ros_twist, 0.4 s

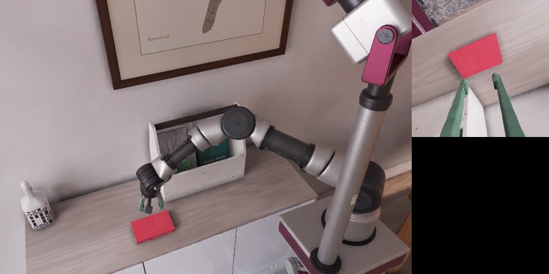R 515 553 108, 32 0 -95, 18 98 6, 59. Camera -354 688 1178, 71 -30 -64, -39 -92 0

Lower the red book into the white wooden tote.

twist: {linear: {x: 0.068, y: 0.017, z: -0.098}, angular: {x: -0.16, y: -0.04, z: 0.38}}
gripper: {position: 0.059}
